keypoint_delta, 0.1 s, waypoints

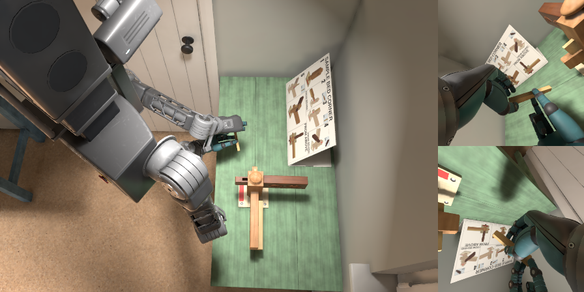R 1 1495 612, 99 -9 14, -2 80 60, 15, tips 15 34 123, 24 65 125, 6 63 124, -10 43 55. L 0 1441 644, 6 93 36, -99 11 -13, 23, tips 15 -28 124, 24 -67 125, 6 -66 125, -10 -40 66. Base. Camera 2442, -4 93 37, 100 4 0

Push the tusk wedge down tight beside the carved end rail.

R500499501500512506501489489t501513496i499494498m500492497r500499501 L500508503505500501495501499t500498500i500503500m500503500r500500501 B500500500
